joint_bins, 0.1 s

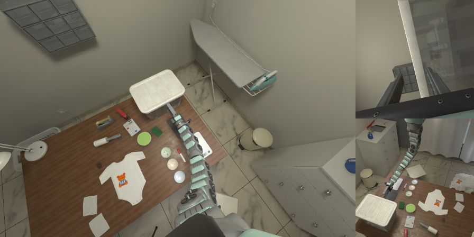R joints 7 0 12 14 -11 13 -57, 655 -186 1018, 100 1 1, 1 0 -100, 52. Torso joints 531. Base. Head -31 69. Camera 268 -29 1833, 31 -19 -93, -52 -85 0

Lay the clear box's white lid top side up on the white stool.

127 130 127 127 127 128 126 120 128 128 128 128 128 128
